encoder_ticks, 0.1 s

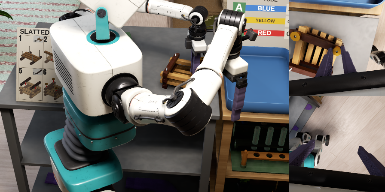R joints 1 119 34 117 -47 103 -139, 293 -329 1186, 0 0 -100, 0 -100 0, 128. L joints 85 32 -88 84 -94 89 33, 526 168 919, 0 0 -100, -31 -95 0, 23. Torso joints 380. Base. Camera -392 -1202 2033, 36 71 -60, 89 -45 0
2057,3404,2432,3378,1508,3218,464,128,3019,2415,1049,2999,979,3061,2423,23,380,0,0,2048

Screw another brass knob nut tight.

2056,3404,2432,3377,1508,3218,464,128,3020,2415,1047,2997,981,3058,2125,0,380,0,0,2048
